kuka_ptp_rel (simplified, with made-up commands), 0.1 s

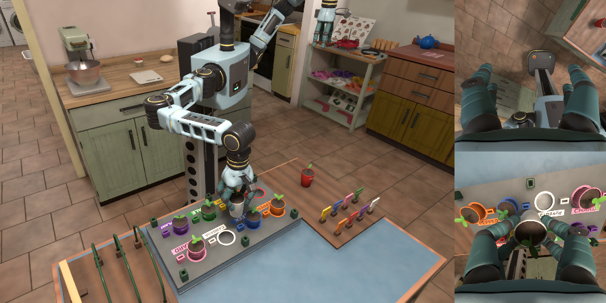R joints 84 93 -79 87 -89 95 -59, 383 -571 167, 0 1 -100, -60 -80 -1, 30, tips 19 -22 131, 19 24 131, -19 23 131, -19 -23 131. L joints 158 30 -127 81 -37 106 -51, 415 185 464, 0 0 -100, 0 -100 0, 112, tips 19 66 131, 19 -66 131, -19 -66 131, -19 66 131. Torso joints 688. Base. Camera 630 -1118 753, -38 73 -57, 89 46 1

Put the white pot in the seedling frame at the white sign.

R: PTP_REL {A1 -1.53, A2 -0.16, A3 -1.14, A4 -1.08, A5 0.60, A6 -2.51, A7 -1.36}
R: GRIP(15.0)
